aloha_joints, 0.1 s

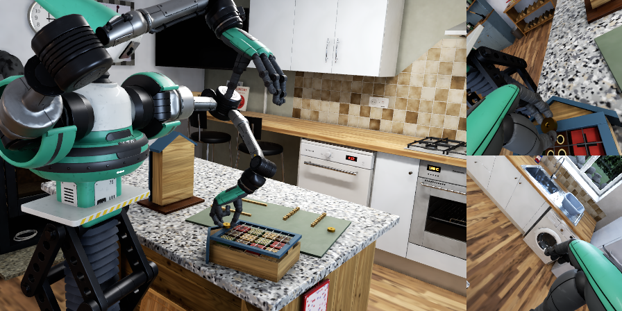R joints 121 22 -78 94 -96 100 -109, 430 6 526, 0 0 -100, 100 0 0, 96, tips 15 -12 123, 21 106 124, 4 106 125, -13 107 122, -28 104 102. L joints 95 78 -123 118 -73 86 52, 227 307 97, 0 1 -100, 96 29 0, 18, tips 17 -30 124, 24 -63 125, 6 -62 124, -10 -41 58, -21 -40 52. Torso joints 405. Base. Camera 797 -815 608, -43 87 -23, 89 45 5
[1.657, 1.355, -2.153, 2.063, -1.266, 1.499, 0.905, 0.18, 0.017, -0.030, 0.124, 0.024, -0.063, 0.125, 0.006, -0.062, 0.124, -0.010, -0.041, 0.058, -0.021, -0.040, 0.052, 2.107, 0.384, -1.356, 1.643, -1.668, 1.749, -1.903, 1.00, 0.015, -0.012, 0.123, 0.021, 0.106, 0.124, 0.004, 0.106, 0.125, -0.013, 0.107, 0.122, -0.028, 0.104, 0.102, 0.405, 0.000, 0.000, 0.000]

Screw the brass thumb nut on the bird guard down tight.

[1.642, 1.301, -2.155, 2.073, -1.330, 1.543, 0.803, 0.02, 0.018, -0.063, 0.109, 0.021, -0.045, 0.119, 0.006, -0.050, 0.118, -0.010, -0.041, 0.056, -0.021, -0.040, 0.052, 2.107, 0.380, -1.356, 1.639, -1.669, 1.750, -1.904, 1.00, 0.015, -0.012, 0.123, 0.021, 0.106, 0.124, 0.004, 0.106, 0.125, -0.013, 0.107, 0.122, -0.028, 0.104, 0.102, 0.404, 0.000, 0.000, 0.000]
